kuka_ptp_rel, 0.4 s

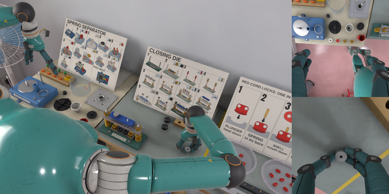R joints 62 70 -65 100 -101 76 -91, 451 -321 817, 0 0 -100, 70 -71 0, 20, tips 0 -19 146, 12 18 147, -12 18 147. L joints 95 101 -56 126 -61 100 -38, 309 320 1128, 0 0 -100, 0 -100 0, 126, tips 0 75 145, 12 -74 147, -12 -74 147. Torso joints 476. Base. Camera -233 -458 1794, 63 33 -70, 49 -87 3

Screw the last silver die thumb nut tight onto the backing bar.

R: GRIP(1.8)
R: SET_thumb({thumb_x 0.0, thumb_y 9.0, thumb_z -4.6})
R: SET_index({index_x 0.0, index_y -5.5, index_z -3.3})
R: SET_middle({middle_x 0.0, middle_y -5.5, middle_z -2.5})
